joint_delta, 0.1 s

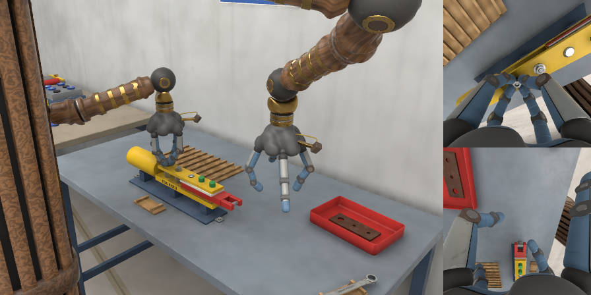R joints 63 85 -129 120 63 -60 -69, 488 -316 201, 0 0 -100, -71 70 0, 79, tips 0 -50 179, 144 0 160, 0 49 179, -144 0 160. L joints 92 16 -117 115 15 -107 132, 472 152 137, 0 1 -100, 20 -98 -1, 15, tips 0 17 180, 17 -1 181, 0 -18 179, -18 1 180. Torso joints 633. Base. Camera -339 -927 735, 65 65 -38, 71 -71 0

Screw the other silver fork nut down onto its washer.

R500500500501500500500501t500500500i503500497m500501500r497500497 L434547529500552519288485t500492495i487501492m500513494r514499493 B500500500
